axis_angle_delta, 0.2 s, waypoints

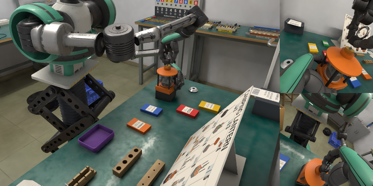R 444 87 192, 0 0 -100, -94 35 1, 18, tips 14 30 123, 24 64 125, 6 63 125, -10 43 56, -22 42 51. L 446 103 60, -23 -81 -53, -96 28 0, 70, tips 15 -5 125, 23 -90 127, 6 -90 125, -10 -43 56, -22 -42 51. Base. Camera 615 -797 561, -28 81 -52, 95 32 -1

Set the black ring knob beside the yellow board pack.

right position: 1.8 0.2 1.4; rotation: -0.06 -0.03 -1.00 7.5; gripper: 0.3; thumb: 0.3 2.4 -0.9; index: -0.2 -1.3 -0.4; middle: 0.0 -1.1 -0.5; ring: 0.0 0.0 0.0; little: 0.0 0.0 0.0
left position: 0.0 0.0 0.0; rotation: -0.91 -0.40 -0.12 0.1; gripper: 5.6; thumb: 0.1 -2.5 -0.2; index: -0.1 1.2 0.0; middle: 0.0 1.2 -0.1; ring: 0.0 0.1 0.0; little: 0.1 0.1 0.1
base: 0.0 0.0 0.0
